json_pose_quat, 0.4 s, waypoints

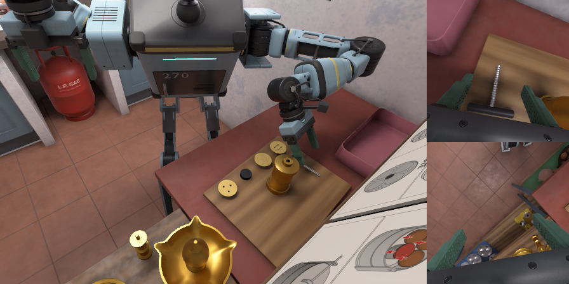R 411 -283 323, 0 0 -100, 0 100 0, 110. L 472 339 77, 48 42 -77, 67 -75 1, 80. Base. Camera 911 -22 628, -67 11 -74, 11 99 5
{"right": {"position": [0.411, -0.283, 0.323], "rotation": [0.000, 0.000, 1.000, 0.000], "gripper": 0.110}, "left": {"position": [0.472, 0.339, 0.077], "rotation": [0.118, -0.877, -0.336, -0.321], "gripper": 0.080}, "base": [0.000, 0.000, 0.000]}

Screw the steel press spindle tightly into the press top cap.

{"right": {"position": [0.410, -0.283, 0.323]}, "left": {"position": [0.472, 0.338, 0.072], "rotation": [0.118, -0.877, -0.339, -0.320]}}
